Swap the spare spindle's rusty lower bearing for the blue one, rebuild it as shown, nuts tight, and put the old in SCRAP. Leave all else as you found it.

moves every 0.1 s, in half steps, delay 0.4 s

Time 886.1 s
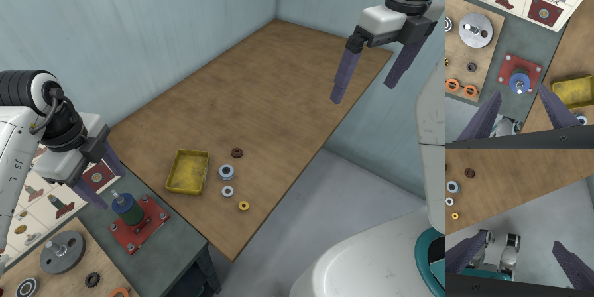C551 R569590358500600500595500531128e635536323 L428616317500600500515500599072e428572245

L577500526502432500500
L586506529502432500500
L592512530500432498500
L594522530500432498500e526468539
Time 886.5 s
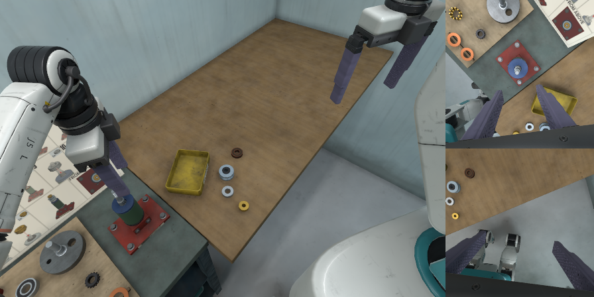C551 R569590358500600500595500531128e635536323 L440611322500600500458500591056e431566250

L592530530500434500500
L590538531502434500500
L586550529502432498500
L577558528502432498500
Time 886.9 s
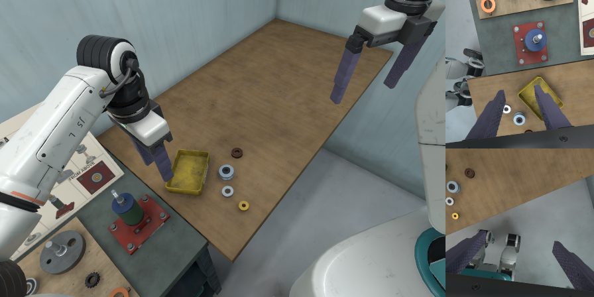C551 R569590358500600500595500531128e635536323 L457613327500600500422500562056e434561256

L569568525502432500500e533486545
L561578522502438500500e533492545
L550586517502452498500e525506544
L536592512502468498500
